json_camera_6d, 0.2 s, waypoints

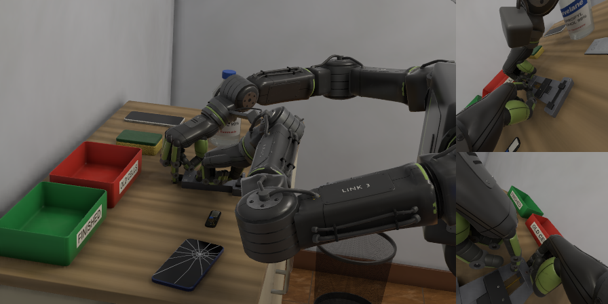R -105 53 1485, -27 94 23, -81 -9 -58, 0, tips 21 44 80, 17 51 125, 6 44 75, -10 40 66, -22 39 60. L -15 83 1429, -18 87 46, 81 40 -44, 0, tips 33 -78 95, 29 -111 121, 5 -41 64, -10 -37 58, -22 -37 54. Camera 617, 7 -93 -37
{"right": {"position": [-0.105, 0.053, 1.485], "rotation": [0.518, 0.339, -0.785, -0.812, -0.094, -0.577], "gripper": 0.000, "thumb": [0.021, 0.044, 0.080], "index": [0.017, 0.051, 0.125], "middle": [0.006, 0.044, 0.075], "ring": [-0.010, 0.040, 0.066], "little": [-0.022, 0.039, 0.060]}, "left": {"position": [-0.015, 0.083, 1.429], "rotation": [0.562, -0.289, 0.775, 0.807, 0.396, -0.437], "gripper": 0.000, "thumb": [0.033, -0.078, 0.095], "index": [0.029, -0.111, 0.121], "middle": [0.005, -0.041, 0.064], "ring": [-0.010, -0.037, 0.058], "little": [-0.022, -0.037, 0.054]}}

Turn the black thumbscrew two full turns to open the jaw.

{"right": {"position": [-0.106, 0.033, 1.486], "rotation": [0.525, 0.341, -0.780, -0.807, -0.090, -0.583], "gripper": 0.000, "thumb": [0.022, 0.044, 0.080], "index": [0.017, 0.047, 0.125], "middle": [0.006, 0.044, 0.074], "ring": [-0.010, 0.040, 0.066], "little": [-0.022, 0.039, 0.060]}, "left": {"position": [-0.012, 0.103, 1.433], "rotation": [0.563, -0.269, 0.781, 0.817, 0.320, -0.479], "gripper": 0.000, "thumb": [0.033, -0.079, 0.095], "index": [0.027, -0.082, 0.127], "middle": [0.005, -0.041, 0.064], "ring": [-0.010, -0.038, 0.058], "little": [-0.022, -0.038, 0.055]}}
